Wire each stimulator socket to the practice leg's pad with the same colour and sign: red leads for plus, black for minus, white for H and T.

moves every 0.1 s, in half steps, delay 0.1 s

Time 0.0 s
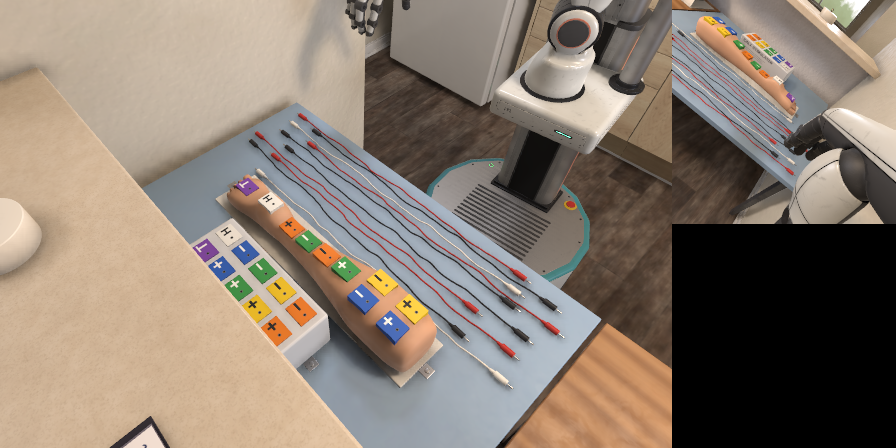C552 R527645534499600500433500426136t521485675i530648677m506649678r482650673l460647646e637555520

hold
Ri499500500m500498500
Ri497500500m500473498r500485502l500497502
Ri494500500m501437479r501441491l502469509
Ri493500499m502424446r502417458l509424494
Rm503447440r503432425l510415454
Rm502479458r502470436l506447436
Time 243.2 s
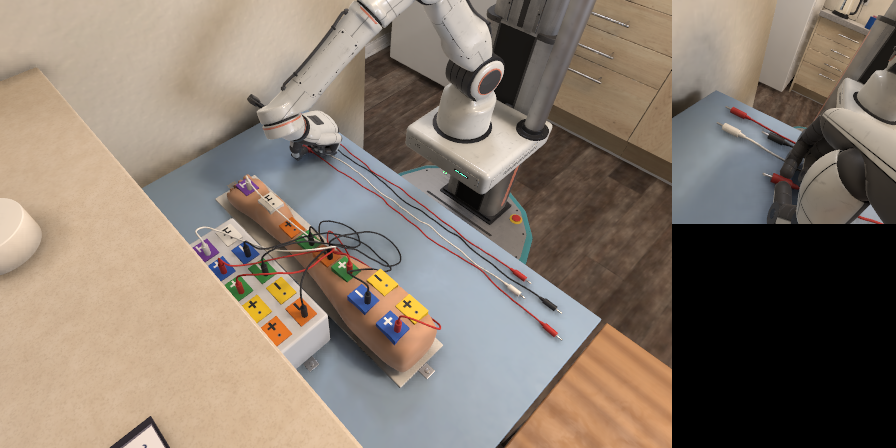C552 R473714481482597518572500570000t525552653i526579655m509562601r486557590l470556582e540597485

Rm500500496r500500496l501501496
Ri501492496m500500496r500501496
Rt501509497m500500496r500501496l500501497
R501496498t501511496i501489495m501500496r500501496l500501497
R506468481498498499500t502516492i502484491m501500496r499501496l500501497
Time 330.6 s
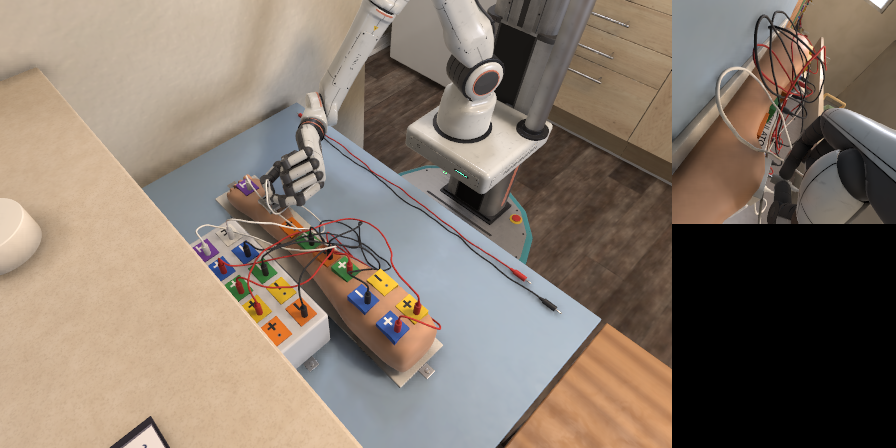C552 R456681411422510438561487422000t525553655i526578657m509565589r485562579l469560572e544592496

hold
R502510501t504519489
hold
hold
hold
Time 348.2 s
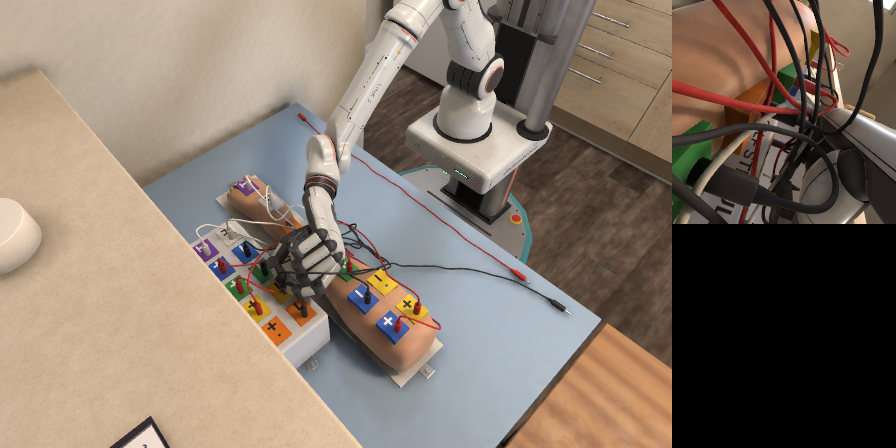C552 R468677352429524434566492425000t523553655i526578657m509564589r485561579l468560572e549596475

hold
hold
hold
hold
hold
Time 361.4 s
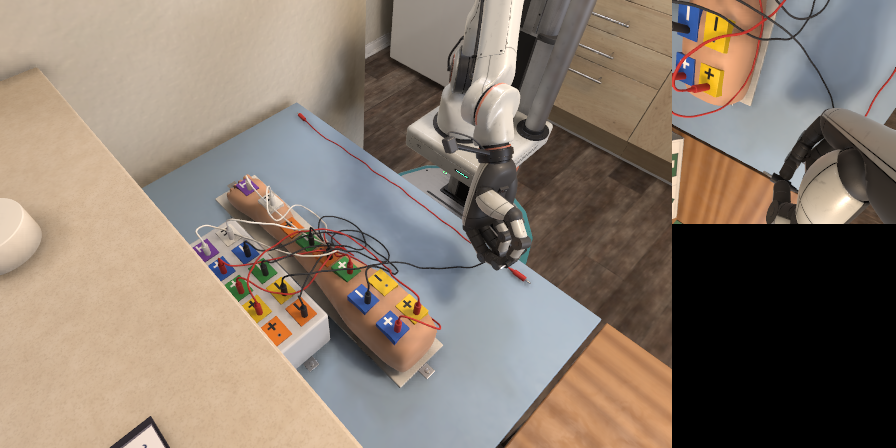C552 R573671359533520408480597514000t526553654i526578657m509564589r485561579l469559572e584582505

R458468497487544449500
R456470496487542449500
R455472498486542451500
R453470499485542450500
R451470498484542447500
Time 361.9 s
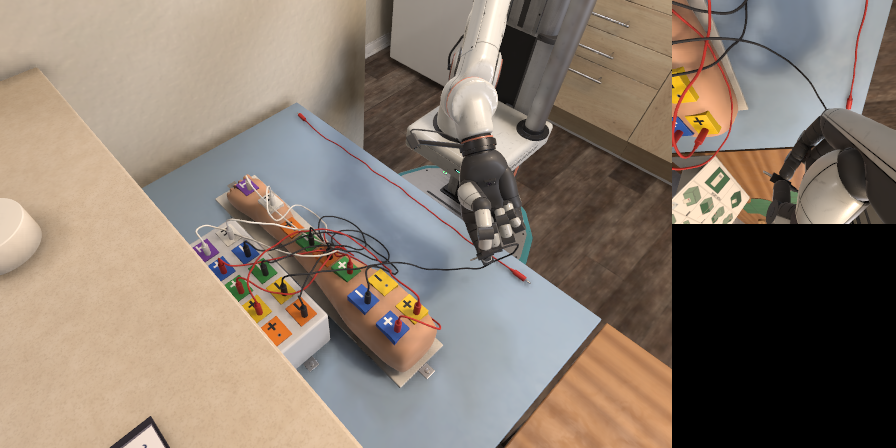C552 R559663357497502400531595501000t526553654i526578657m509564589r485561579l469559572e584582508

R450472495484542447500
R448474494483542449500
R446476495483540449500
R443478495481540448500
R441478494481540448500t501519490i504481489
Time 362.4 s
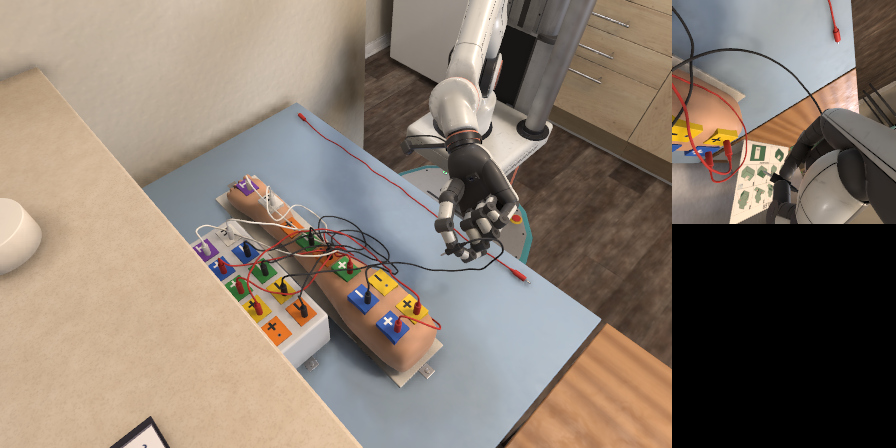C552 R543656356458499409567567468000t527553654i526578657m509564589r485561579l469559572e584582508

R441482494480540450500
R441486494480540450500
R440492496480540450500
R438494495478540449500
R441504494481536452500
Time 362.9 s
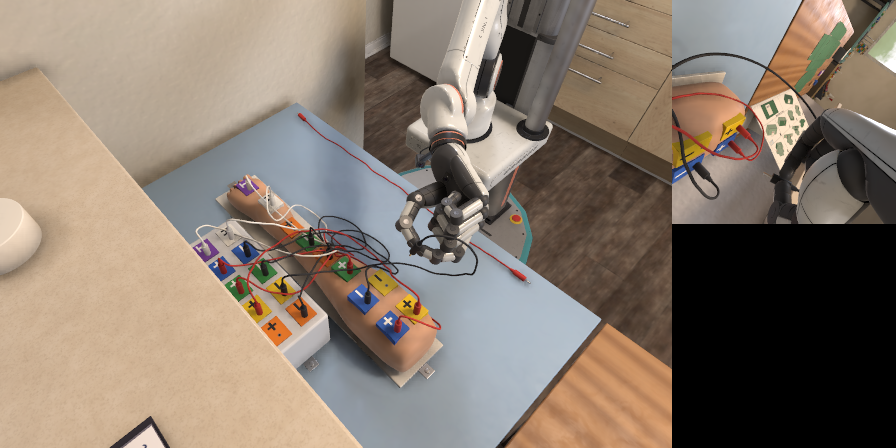C552 R525654355429514430571523433000t525553654i526578657m509564589r485561579l469559572e582582504

R447520496486528464500
R460522498490520476500
R484510500
R499500502
Rt502518491i504483490
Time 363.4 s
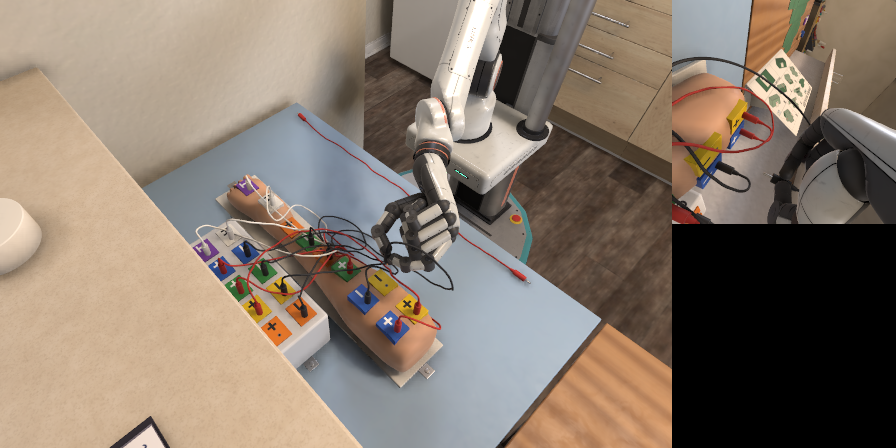C552 R515658355422526443559500419000t525553654i526578657m509564589r485561579l469559572e579583498

Rt501514494i503487493m500500499r500501499l500500499
Rt501509496i502491495m500501498l500501499
Rm500500499
Rt500506497i500493497m500500501r500500501l501500501
Rt500504498i500495498m500499504r500499503l502498503
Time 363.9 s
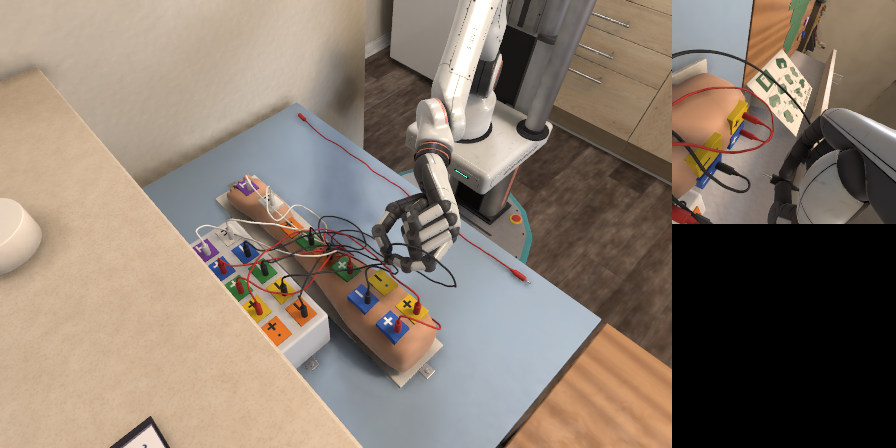C552 R515658355422526443559500420000t524553655i526578657m509564588r485561579l468560571e579583498

Rm500498506r500498505l502498504
Rt501505498m500498506r500498505l501498504
hold
Rm500500503r500499502l501499502
hold
hold
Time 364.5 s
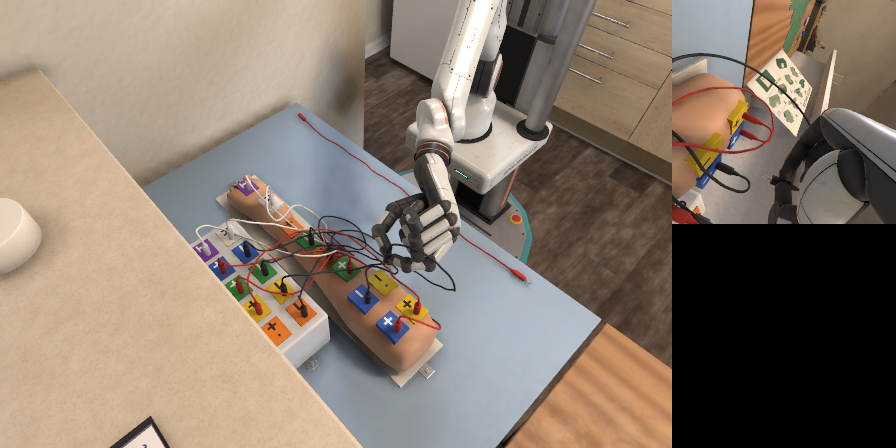C552 R515658354422526443559500420000t524552655i526578658m509562596r486559585l469557577e579583498

R498514503499500497500m500500502r500500501l501500501
R498534503497500494500
R498550503495500493500
R498552503493500492500
R498550503
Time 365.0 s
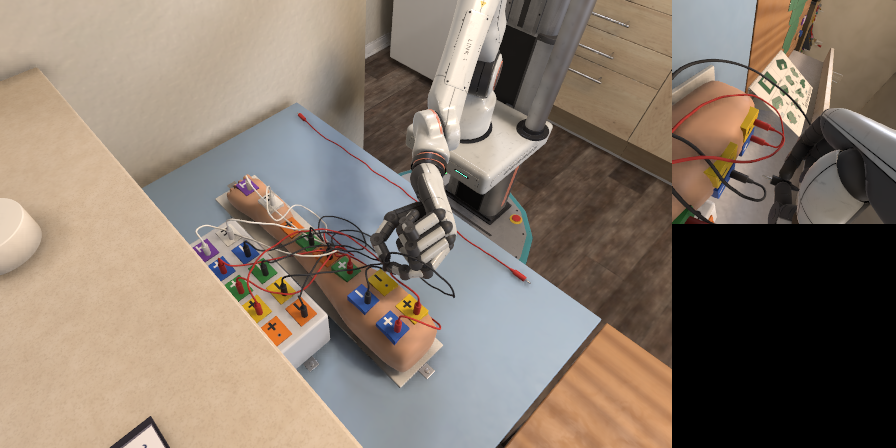C552 R515666355423528442559496420000t524552655i526578658m509562597r486559586l470557578e578583494

R499544502r500500501l500500501
R500532500m500500501
R502518501
R507508504
R514500508m500501500
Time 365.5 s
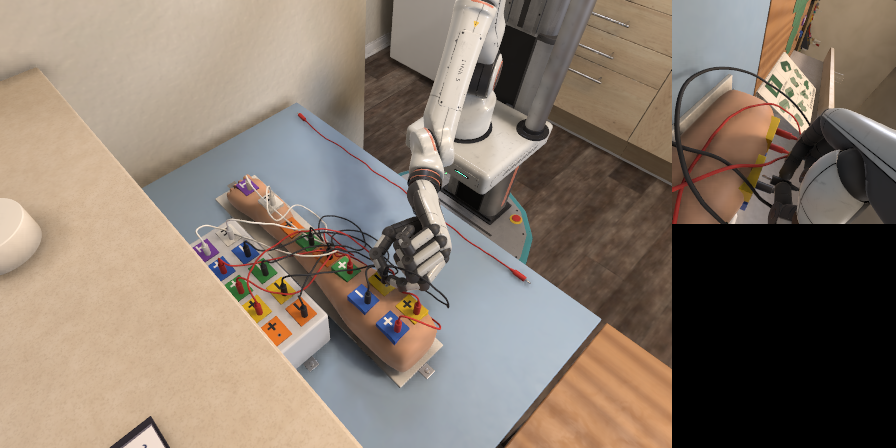C552 R515676355424528442559494420000t524552655i526578658m509561598r486559587l469557579e574585487

R518498508501500498500r500500499
R518496505
R503498502
R487500499
R482500499
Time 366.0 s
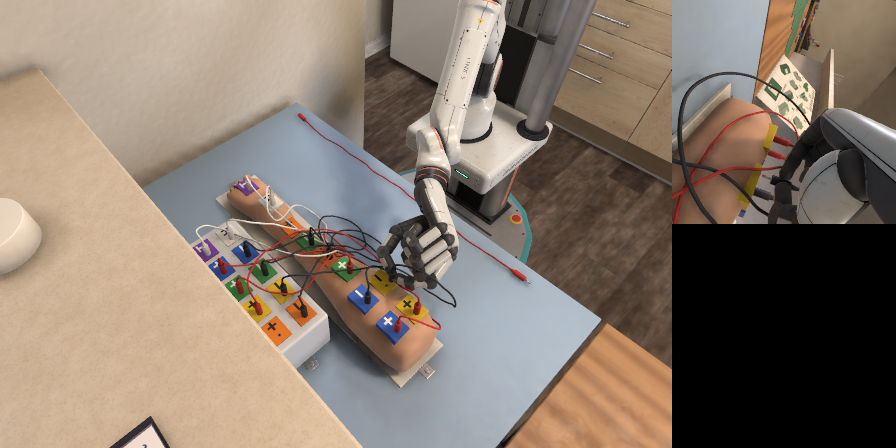C552 R518676355424529442559494420000t524552655i526578658m509562598r486559587l469557579e576585489

hold
R497502501
R499506502
R499506502
hold
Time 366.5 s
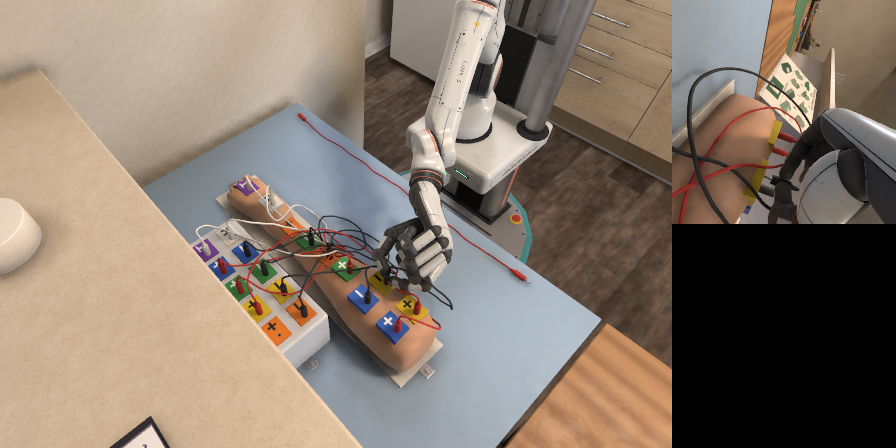C552 R516677355424529442559494420000t524552655i526578658m509562598r486559587l469557579e574585487

hold
hold
R501502503l501500499
R501506503l501500500
R499508502m500500501r500500501
R499508502m500500502l500500501
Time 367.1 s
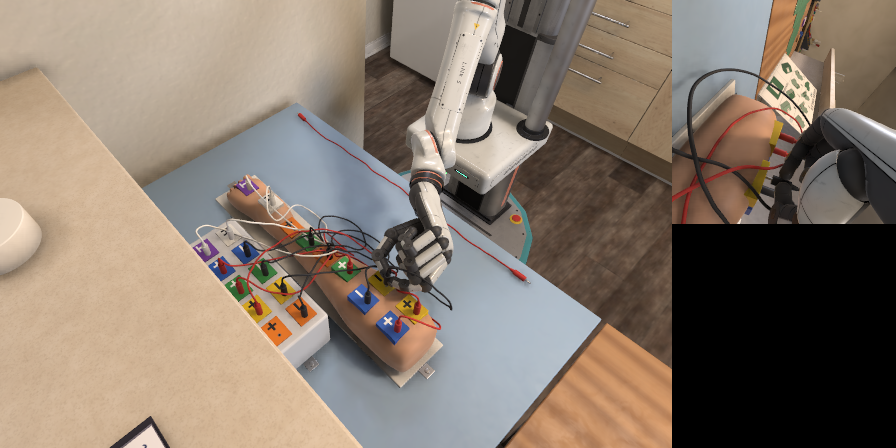C552 R516678355424529442559494420000t523552655i526578658m509562598r486559587l470557579e574585487

R499508502r500499502
R500508504t502506498i501494497
hold
R499504502t502507497i501493496l501500500
Rt502508497i502492496m499500500r500500499
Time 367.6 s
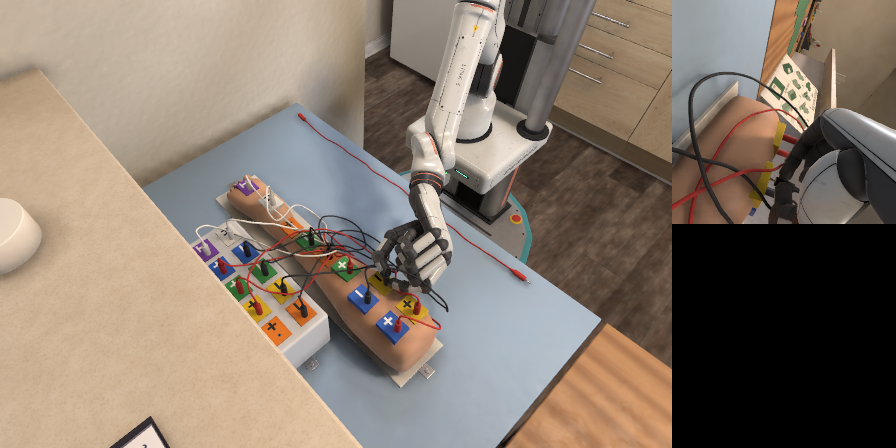C552 R516679355424529442559494420000t523552655i526578658m509562599r486558589l469557580e574585486

hold
Rt502509496i502491495m500500499r500501499l500500499
hold
Rt502510495i501490494m500500498r499501499
hold
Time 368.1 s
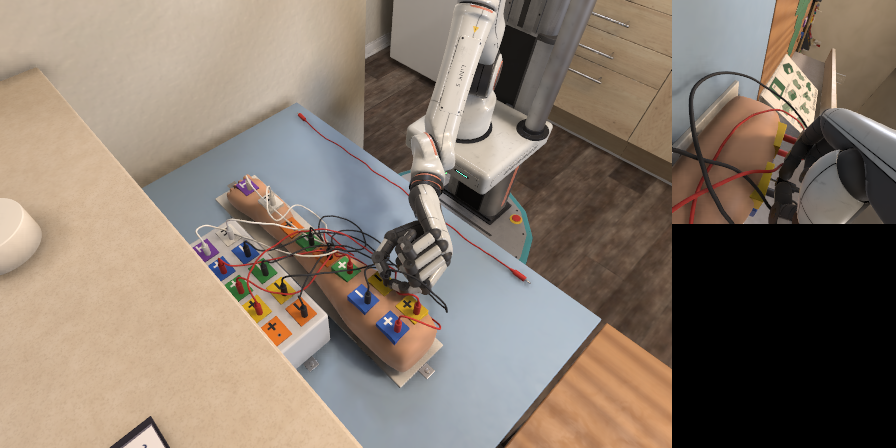C552 R516679355424529442559494420000t524552655i526578658m509562598r486558587l469557579e574586486

Rt502511495i502488494r500500499l501500499
hold
Rt502513494i502487493m500500499r500500499l501501499
hold
Rt503514494i503486492m500500499r500501498
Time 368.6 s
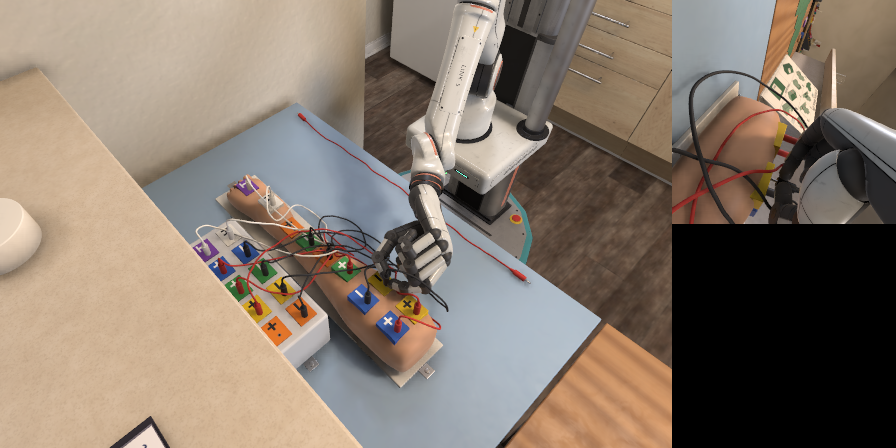C552 R516679355424529442559494420000t523552655i526578658m509562597r486558586l470557578e574586486

hold
R499500502t503515493i503485491m500500499l500500499
R499504502
R499508502t503516492i503484490m500501498r499500499l500500499
R499510502
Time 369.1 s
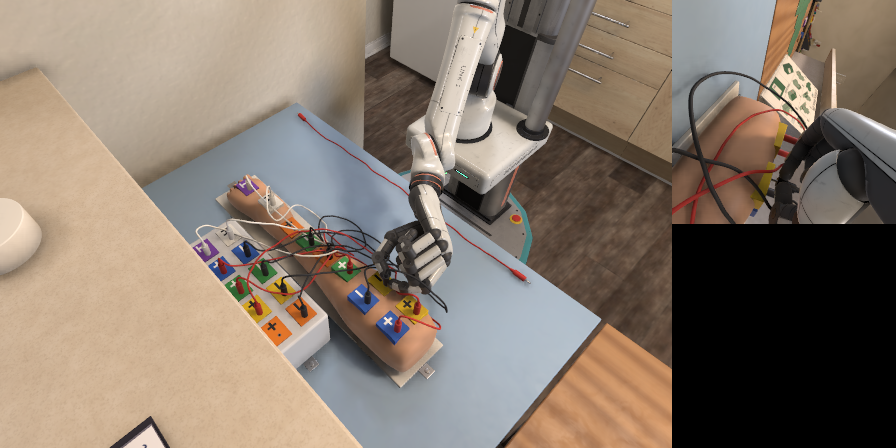C552 R516679355424529442559494420000t523553655i526578658m509562596r486559585l469557577e574586486

R498512503t504518491i504483489r500500499l501500499
R500514504
R499514502t504519490i504481488m500500499r500501499
R499516502500500500500
R498518503t504519490m500500499r499501499l500501499
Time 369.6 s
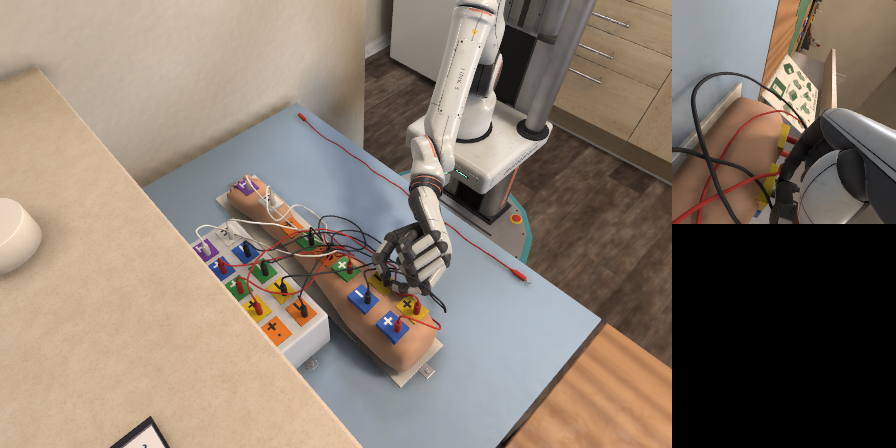C552 R516681355424528442559493420000t522553655i526578658m509563594r486559583l470558576e573586484

R499520502t505520490i504480488m500500499r500501499
R501520503
Rt506521489i504479486m500500499r500500499l501500499
hold
Rt507522488i505478485m500500499r499500498
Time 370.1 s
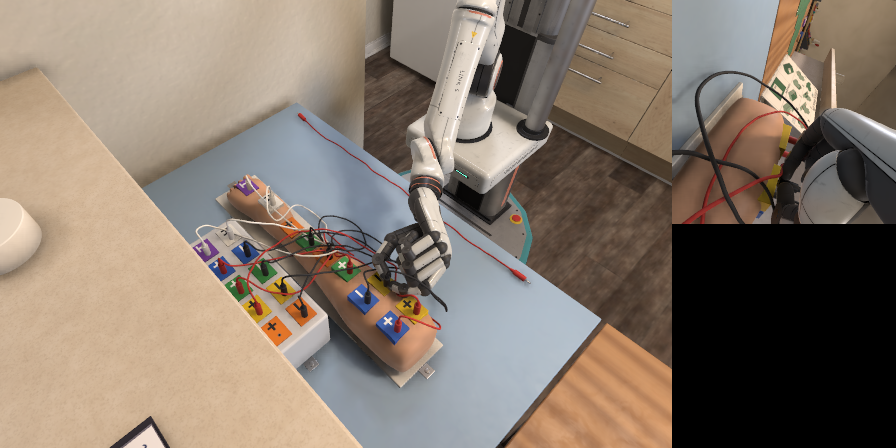C552 R516681355424528442559493420000t521554655i526579658m509563592r486560582l469558575e573586484

hold
Rt507523488i504477485m500501498r500501499l500501499
hold
R499510502t507524487i505476484r500501499
R499498502
R498492503t507522488i505477485
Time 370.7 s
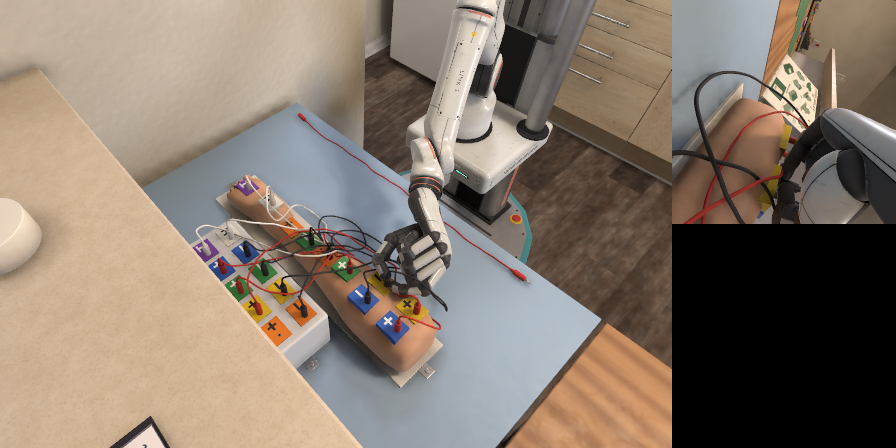C552 R516682355424528442559493420000t520554655i526579658m509564590r486561581l469559573e573586484

Rt505512493i502488491m500498506r500498503l501499502
Rt503500498i500501496m500498507r500498505l501497507
Rt503494500i499507499m500499508r500497511l501497509
Rt503494501i499507500m500500505
Rt502494501i499507501r500499507l501499505
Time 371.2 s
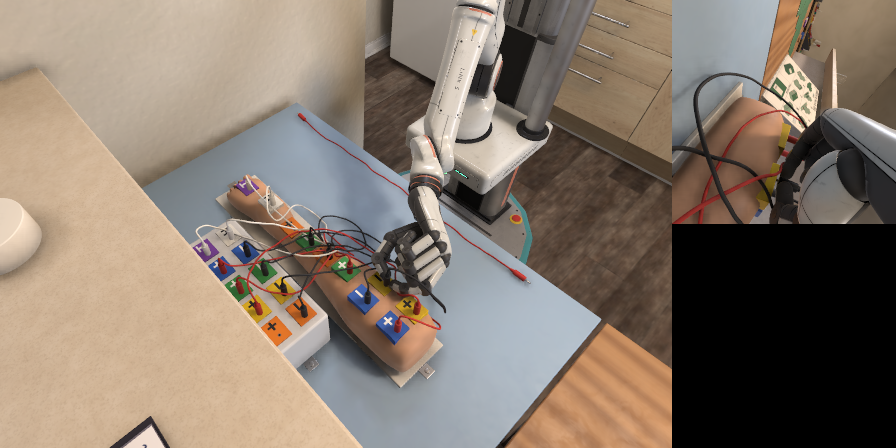C552 R516681355424529442559494420000t523552653i526581656m509562597r486558587l470556580e573586485

Rt500498500i499503500m500500503l500500502
Ri500501500m499500503
R499494502501500503500i500499500m499500503
R496484500504500509500t500501500m500500503
R493480501505500512500t500505500i501495500m500500503
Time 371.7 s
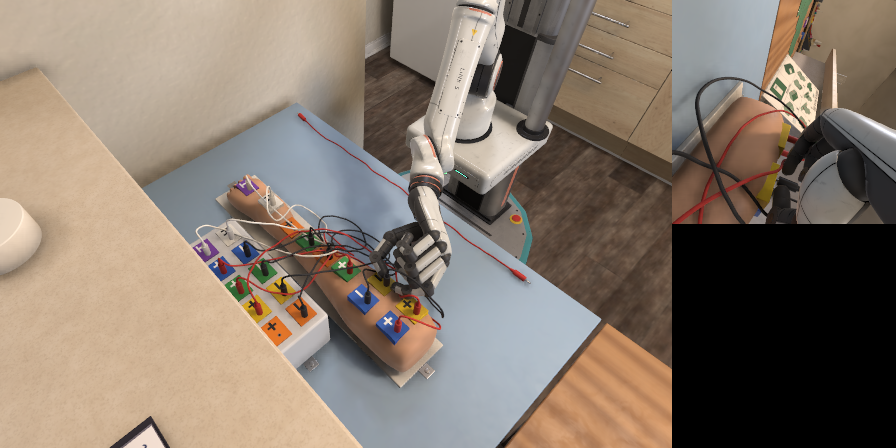C552 R516681355424528442559494420006t525547654i525587657m509562602r486557594l469556584e573586485

R495486502503500506500
Ri501495500
Rt500502501i499500500
Rt500502500
Rt500501499i500496498
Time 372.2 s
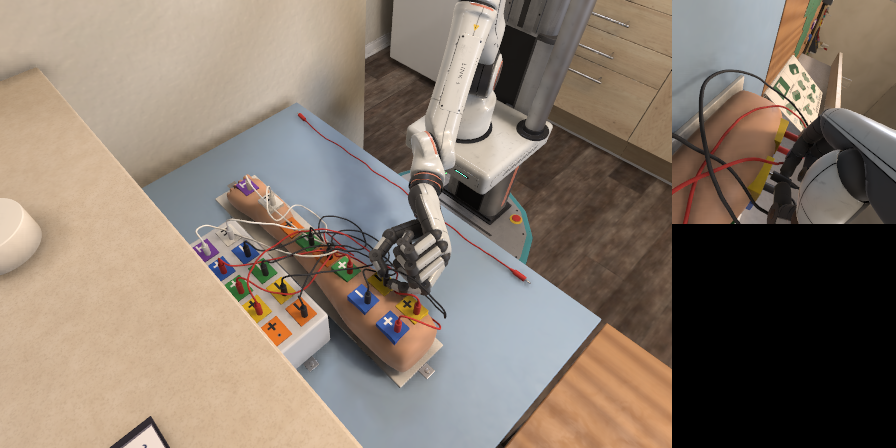C552 R515678355422526442560499420000t525552655i526583657m509562605r486557594l469556584e574585486

Rt501510495i502487494m500500497r500500497l501500498
Rt502518490i504479489m500500495r500500496l501501496
Rt503522488i505477487r500500496
Rm500500495r500500496l501501496
Ri502477487m500500496r500500496l501501497
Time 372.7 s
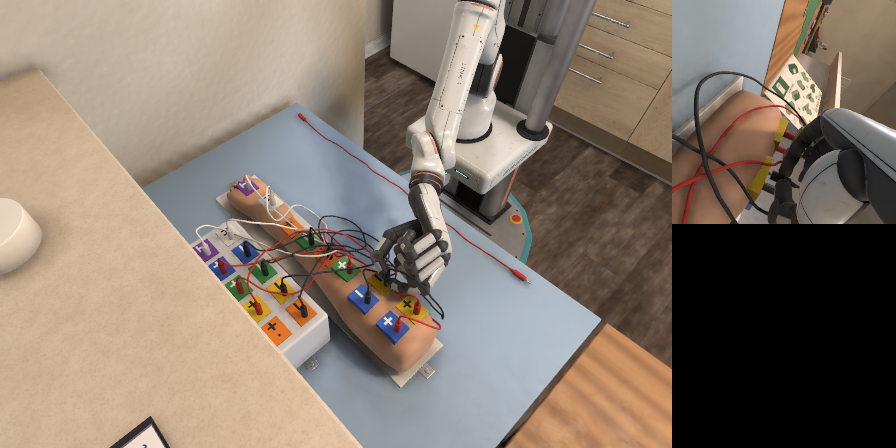C552 R515678355423526442560499420000t525555653i528580656m509562601r486557590l470557581e574585486

Rm500500496r500501496l500501497
Rt503521488m500500496r500501496l500501497
Rm500500496r500501496l500501497
R498502503i504477486m500500496r500501496l500501497
R498506503m500501496r499501497l500501497
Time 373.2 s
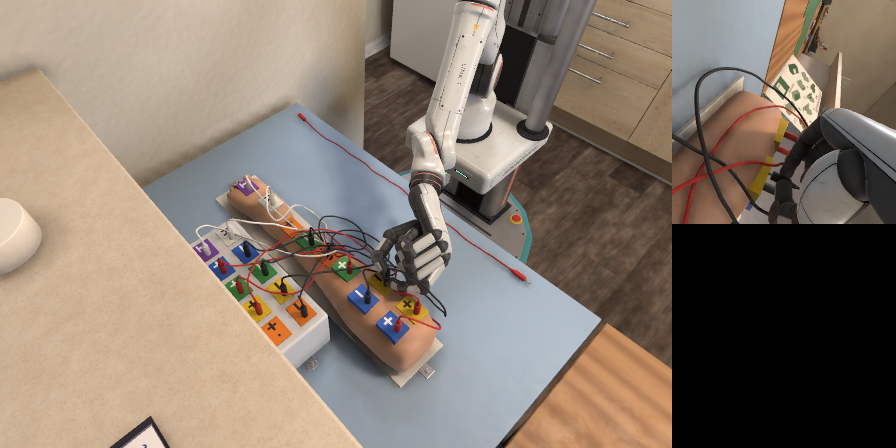C552 R515678355422526442559499420000t525555654i526580656m509562594r486558584l470558576e574585486

R500512504
R500516504i504477486m500502498r499502498
R499520506
R497522505
R497522505
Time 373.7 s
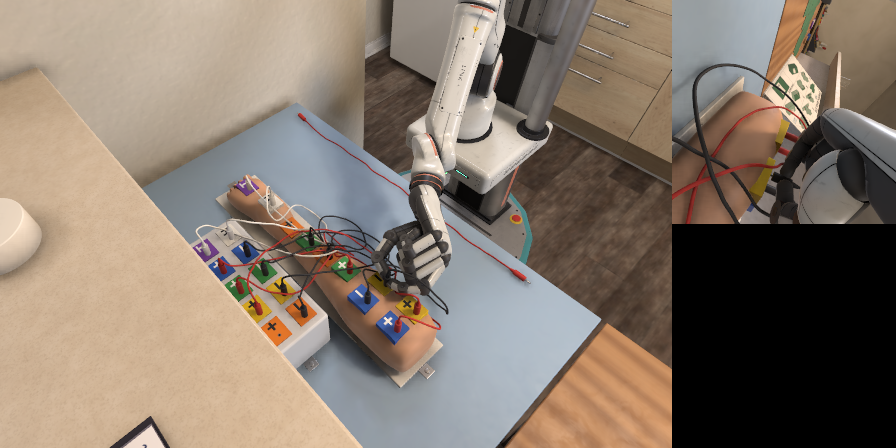C552 R515679355422525442559499420000t523555653i526580656m509564589r485560580l469560573e574586485

R497522505
hold
hold
hold
R497508505
R497504505t505520489i505478487r500501499
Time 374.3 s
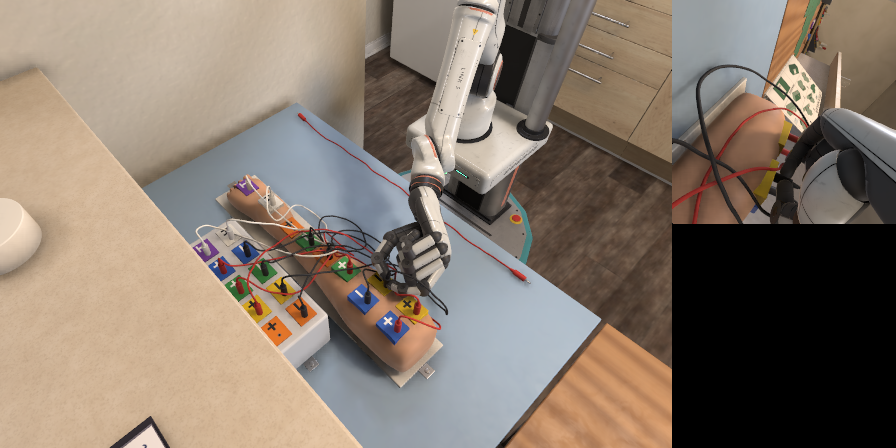C552 R515680355423526442559498420000t523555653i526580656m509564589r485560580l469560573e573586485

R497502505t503514493i503484491m500499503r500500502l501499502
R497496510t502501498i501497497m500498511r500499505l501498503
R494472531t501492501i499506500m500499509r500499509l501497510
R487448559501498503500t500490502i499507500m500499511r500498506
R466444589500494512500i500503499m500500508r500499503l500499506
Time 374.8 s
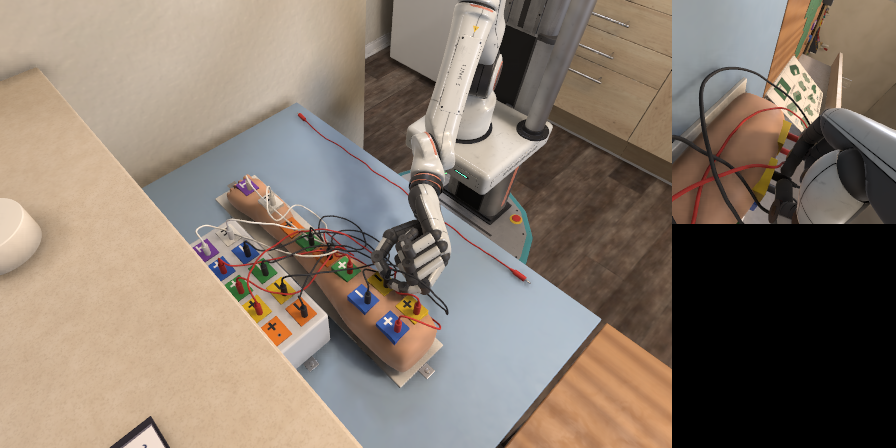C552 R515678357423526442560500420000t525554653i525586658m509562598r486559585l469557577e575585488

R445464609501490519500t500496501i501496497r500500503
R437482616504486521500i500498499r500500503l501500502
R436490618508486523500r500500503
R438496619512486520500r500500502l501499501
R439500620514488517500r500499502
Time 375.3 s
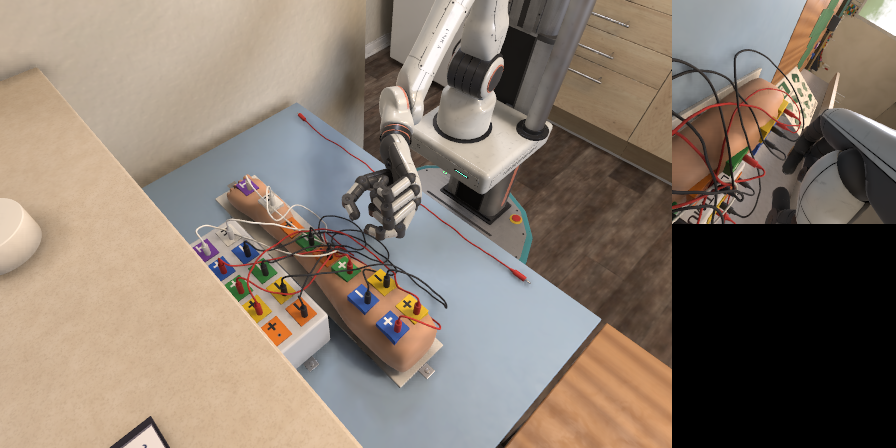C552 R502669384426515435567511427009t525545655i525588656m509562606r486558591l470556584e581582505

R441500621516488516500
R443502622522488515500
R445504618528488511500r500500501
R447506619532486509500
R447508622537484507500
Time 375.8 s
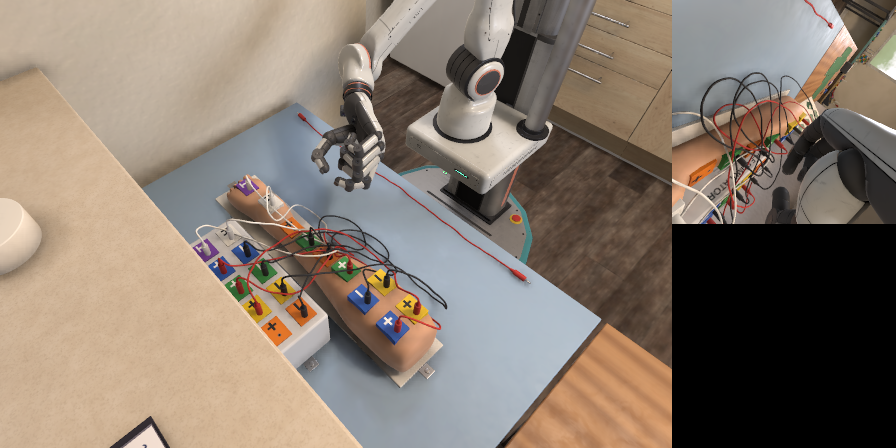C552 R488669415434517427574532441008t525545655i525588656m509562606r486557593l470555585e584582509

R449510623543482506500
R452512622548482504500
R453514620552482502500
R455514617557482497500
R457516618560480495500
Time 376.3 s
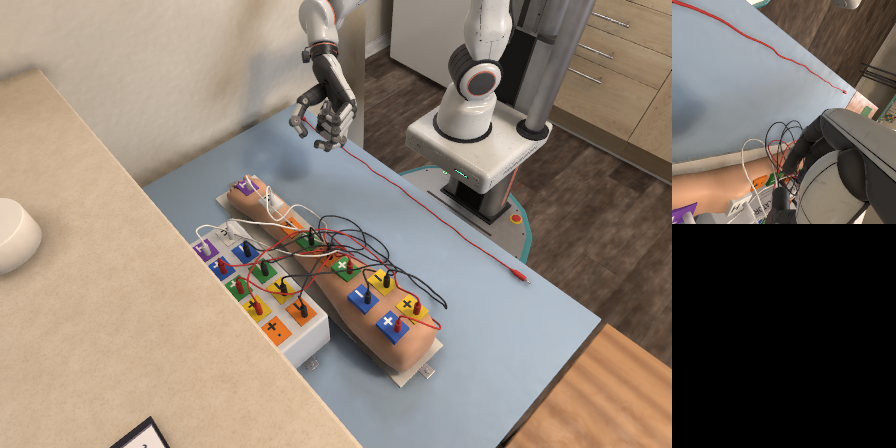C552 R476673447447542426580553473008t525545655i525588656m509562606r486557594l470555585e578582509

R459518617566482493500
R461522614567484492500
R464526608569486488500
R469530604570488486500
R472536599571488485500
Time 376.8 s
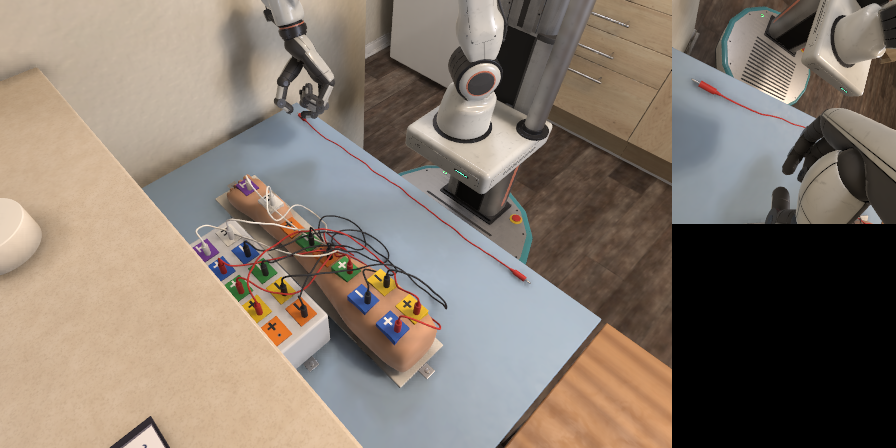C552 R467681479464580453585549519008t525545655i525588656m509562606r486557594l470555585e563584507

R476542595569488484500
R483550582567490483500
R489558572567490483500
R498566549554488485500
R506564531539490488500
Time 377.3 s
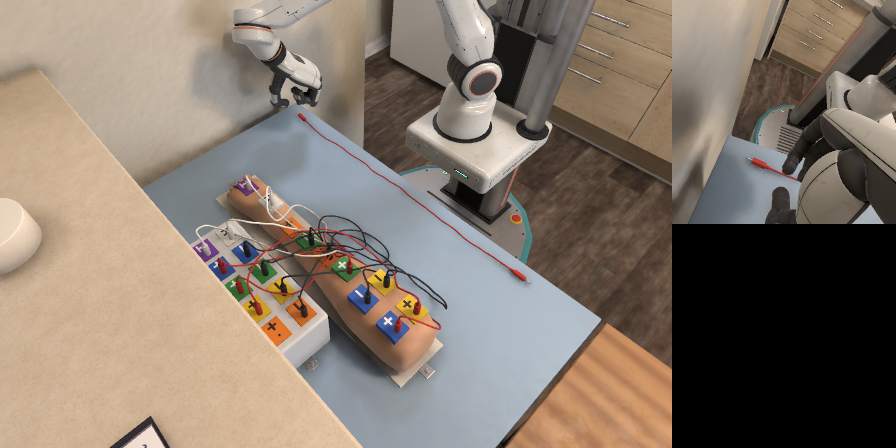C552 R462694506481598505586514550008t525545655i525588656m509562606r486557594l470555585e544592501

R507540516
R504514505507498499500
R502498501502500501500
R502498501
R503502502
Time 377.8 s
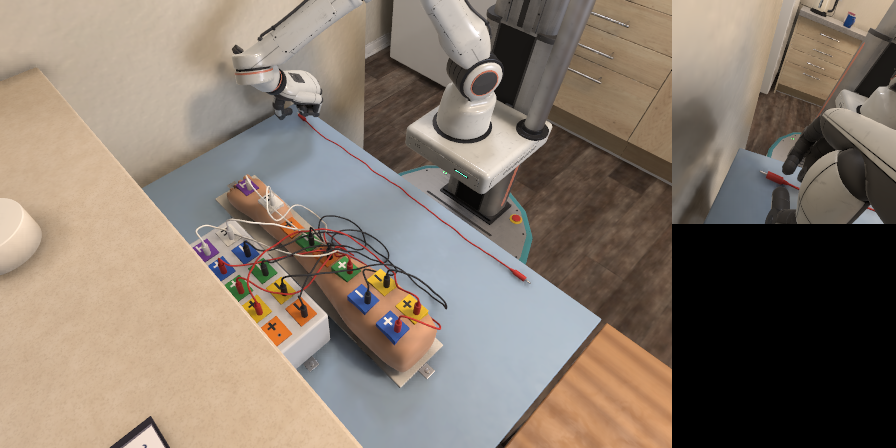C552 R463703511486597521583500555008t525545655i525588656m509562606r486557594l470555585e537596497

R517518514500498500500
R529534526
R524538523500498500500
R514532512
R505528503
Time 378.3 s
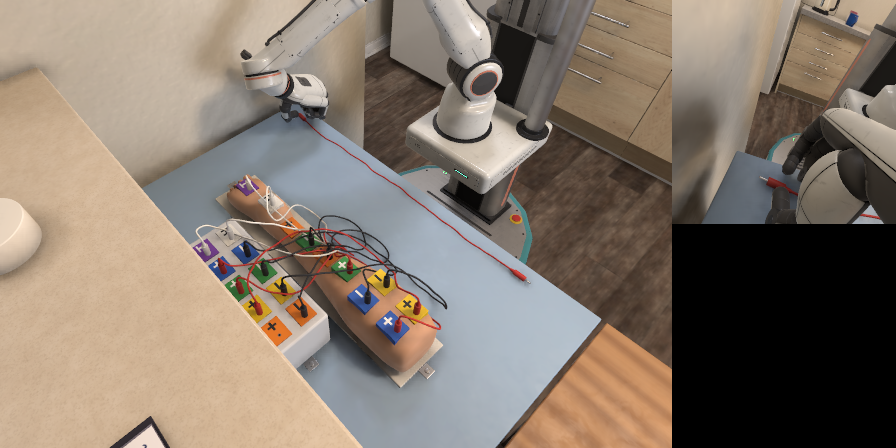C552 R467709515485597521583500556008t525545655i525588656m509562606r486557594l470555585e538596499

R503524499
R503514499
hold
hold
Rt499502501i500498501
Rt499504500i500496500
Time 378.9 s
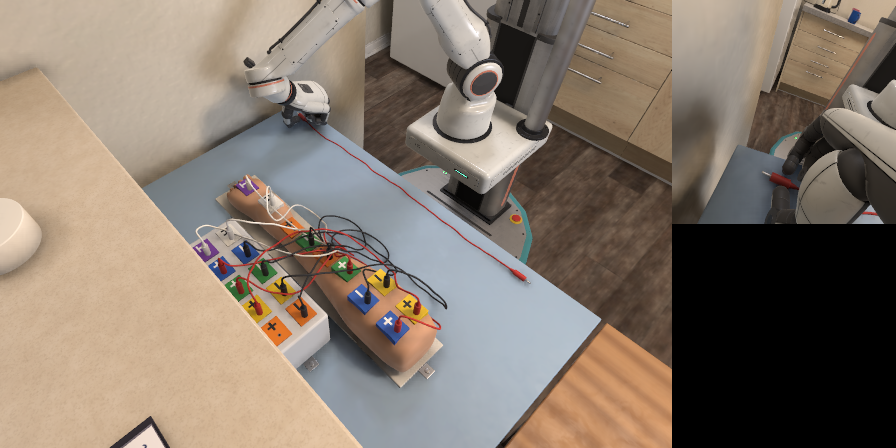C552 R468714515485597521583500556008t525546654i525588656m509562606r486557594l470555585e536597498

R502504501i500495500
Rt499503500i500495500
Ri501496501
Rt500502501i501496501
Rt500503501i501496501
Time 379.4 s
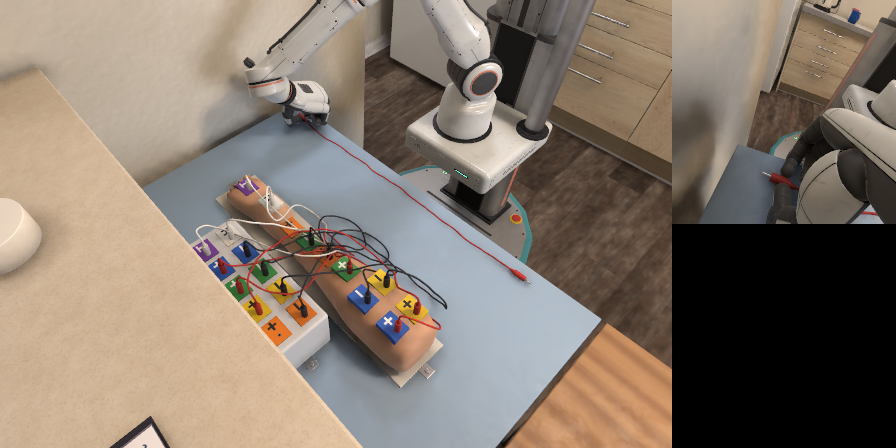C552 R468714515485597521583500556000t525550654i526581656m509562606r486557594l470555585e536597498

Rt500499500i499500500
Rt500502499i500497498m500500498r500500499l500501499
Rt501506497i501494496m500499495r500500496l501500496
Rt501509497i502491496l501501496
Rm500500495r500500496l501501496
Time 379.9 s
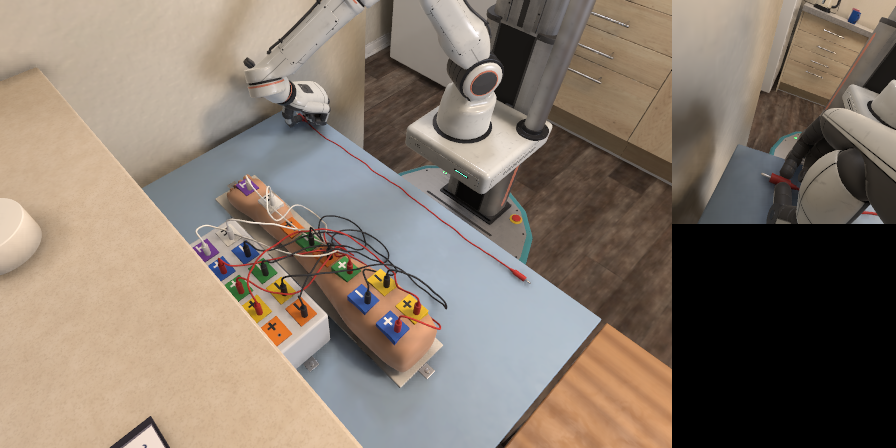C552 R468714515485597521583500556000t525551653i526578655m509561602r486557591l470555582e536597498

Rt501509497i501492496m500500495r500500496l501501496
Rr500500496
Ri501491496m500500496r500501496l500501497
R504496497t501511496i502490495m500500496r500501496l500501497
R508470477497502501500t502517493i503485492m500500496r500501496l500501497
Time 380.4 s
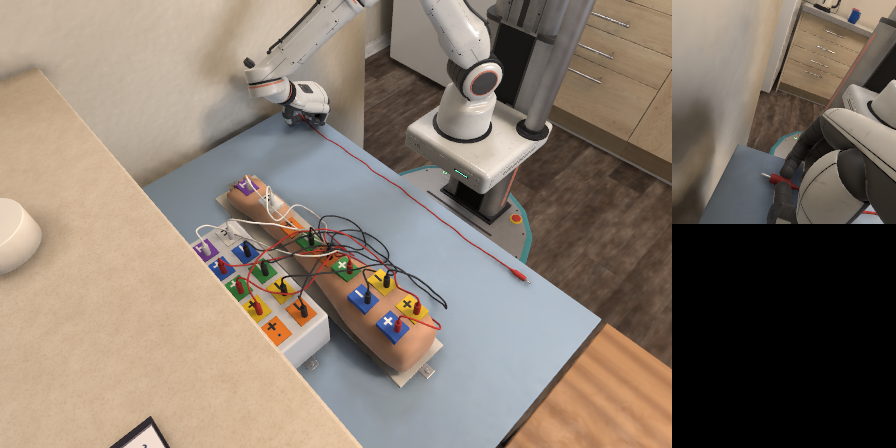C552 R468714515485597521583500556000t525552653i526578656m509561595r486558585l470557577e536597498

R513442457492504502500t502516493i503486492m500501496r499501496l500501497
R513430445474512510500t501513494i502487493m500501497
R510434441453522517500t502515493i503485492m500501497r499502498l500501498
R509436439443524520500t502517492i503483491m500502498
R509440431438524520500t503518491i503482490r500502499
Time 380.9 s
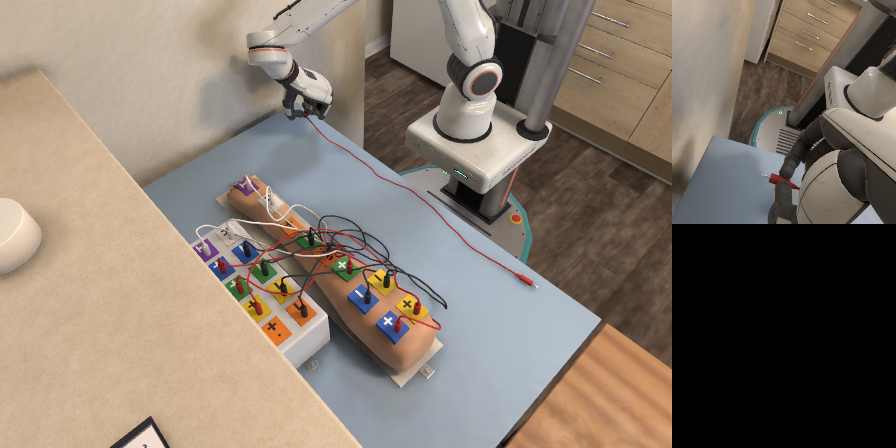C552 R470700501478597501588520544000t524553654i529578656m509563590r486559580l469559573e547590501

R506442423438524520500i499484490r500502499
R505442418436524519500
R505444413436524519500
R505448406436524516500
R504452399437524515500
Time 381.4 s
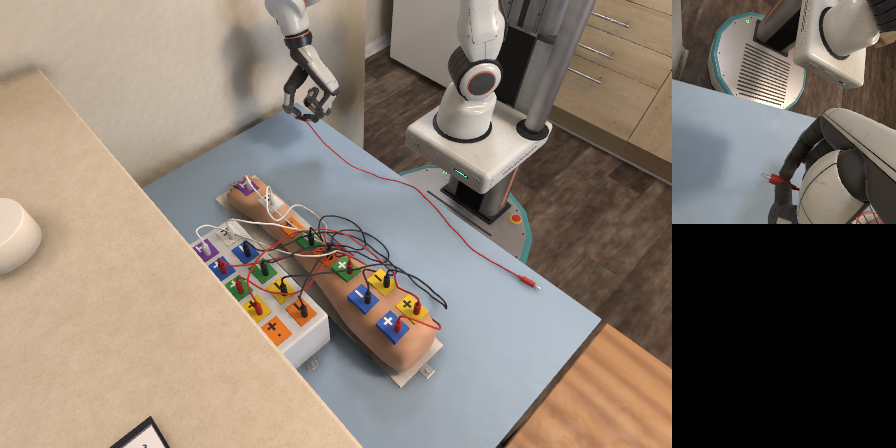C552 R470684477456579458587549503000t524552654i526577656m509564589r486561580l469559572e567584507

R503454394436526512500
R504458392438526509500
R503462389441524506500
R502466386443524503500
R502470382445524499500
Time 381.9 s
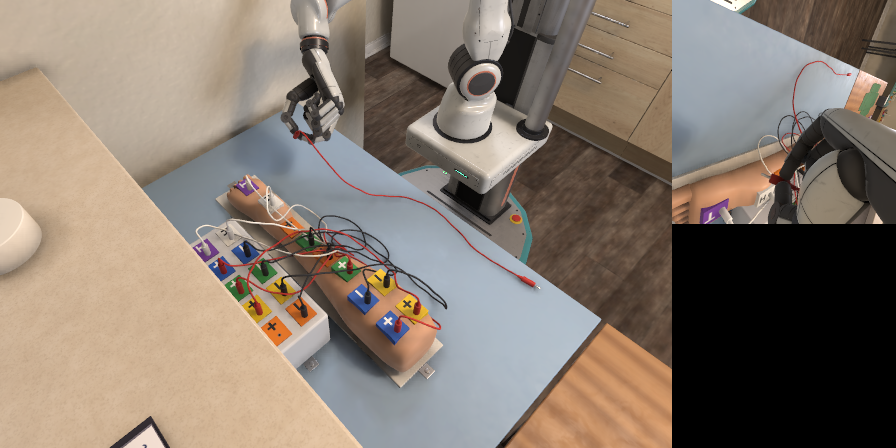C552 R469671446438546437578544455000t524552654i526577656m509564589r486561580l469559572e577582508

R502478379450524495500
R503484377454522492500
R502490379458522490500
R502500379462522486500
R502518395472518484500
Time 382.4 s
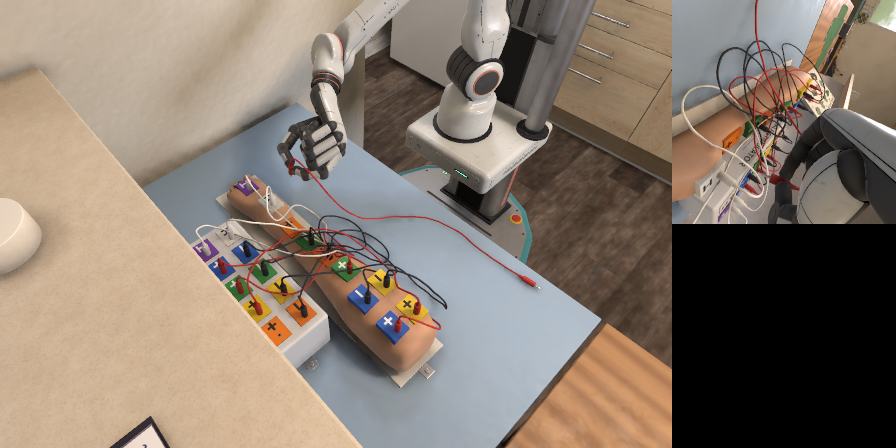C552 R469666413426527439566514426000t524552654i526577656m509564589r486561580l469559572e575582506

R501530416480512486500
R502522455490506494500
R503508486
hold
Rt503515493i503487493l500501500
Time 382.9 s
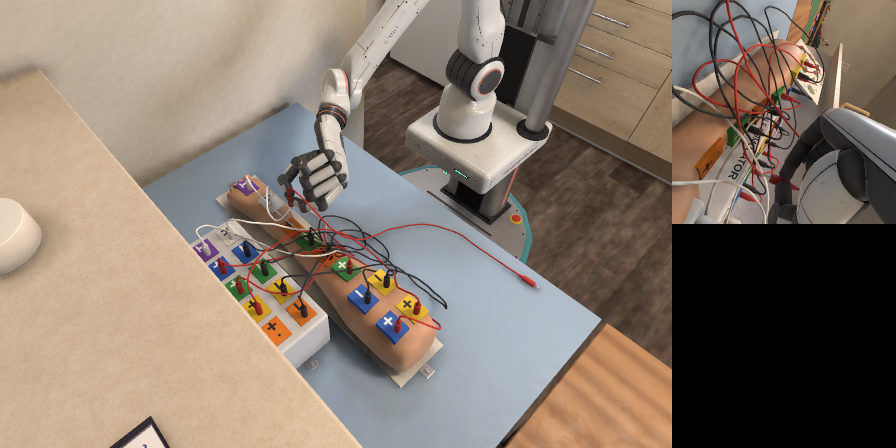C552 R469671398423526442560500420000t524552654i526577656m509564589r486561580l469559572e568584500

Rt503510495i502491496m500501498r499501498l500501499
Rt502508496i501493497m500500499
Rr500500499
Rl501499501
hold
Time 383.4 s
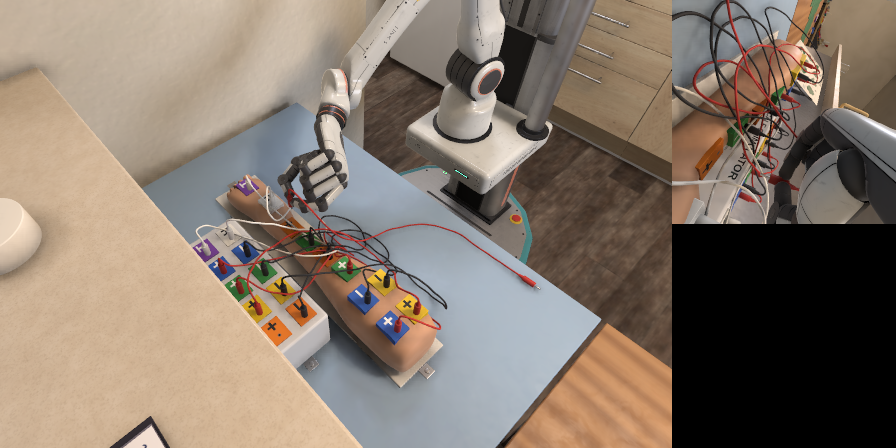C552 R469671398423526442560500420000t525552654i527577657m509564588r486561578l468560571e567584500

R501514503498500495500
R505550507496500482500
R507570508497500477500
R503562504500500484500
R500542500504500493500t502511495i501491495m500500501r500500501
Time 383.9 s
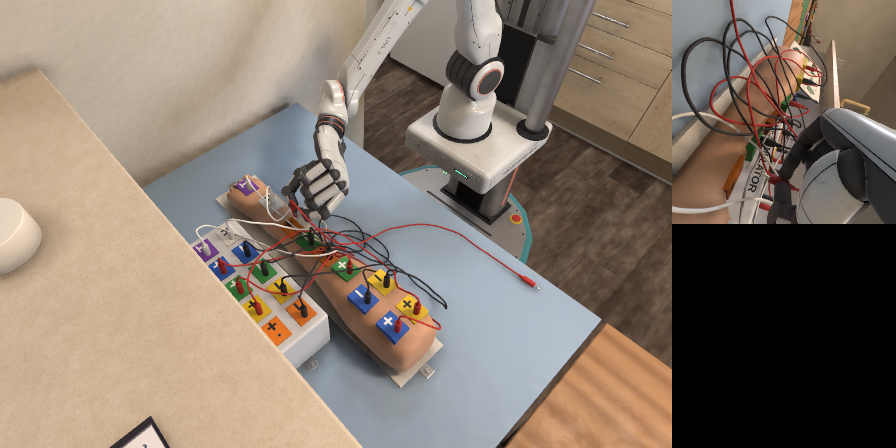C552 R470682399426534442559492420000t525552654i527577657m509564588r486561579l469559572e562585498

R500524500t502513494i501489494
R498510499t502509496i501493496r499500500
R494504494497502501500
R492500493496500503500
R496500495494500506500
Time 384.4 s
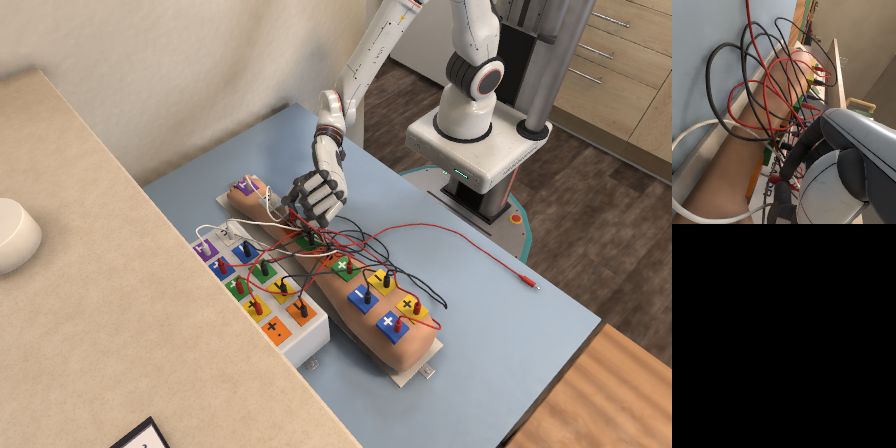C552 R469687398426535442559491420000t525552654i526578657m509564589r485561579l469559572e557587495

R497498501493500508500t500509496i501491495
R501500503493500508500
R503502504493500508500
R503506502
R501506503
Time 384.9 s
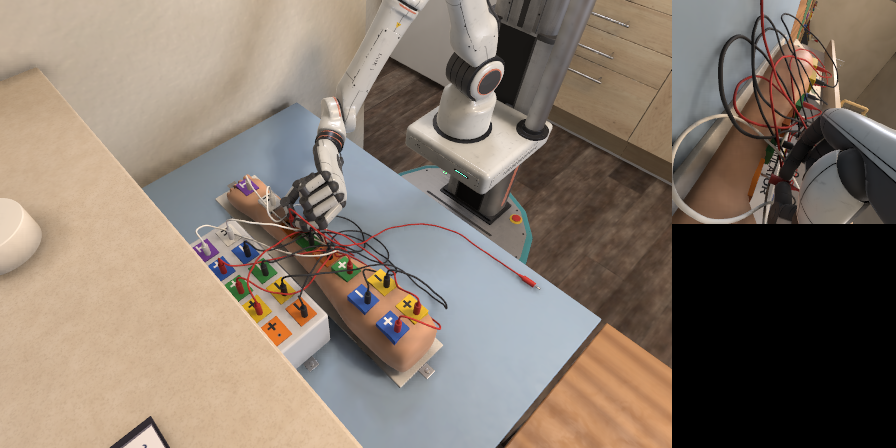C552 R468687398425527440560491420000t524552654i526578657m509564589r485561579l469559572e554589493

R501502503499500502500
hold
hold
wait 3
R502498501
hold
